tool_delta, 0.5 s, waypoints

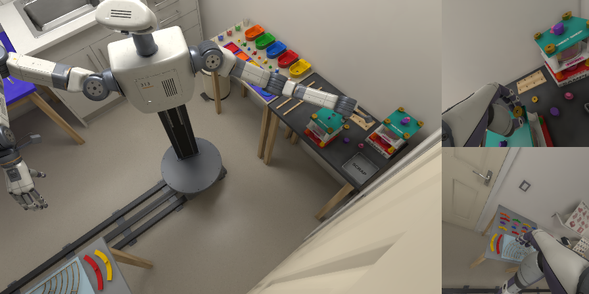R -673 872 311, 0 100 0, 30 0 -95, 96, tips 15 -12 123, 21 106 124, 4 106 125, -13 107 122, -28 104 102. L 526 1113 728, 0 100 0, -64 0 -77, 16, tips 17 -31 124, 25 -63 125, 6 -61 123, -10 -40 58, -21 -40 53. Base. Camera 1276, -5 88 47, 100 6 0

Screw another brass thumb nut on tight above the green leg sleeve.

R501499500 L500499500500501559484t497478492i497514495m500503499r500498498l500498498 B500500500
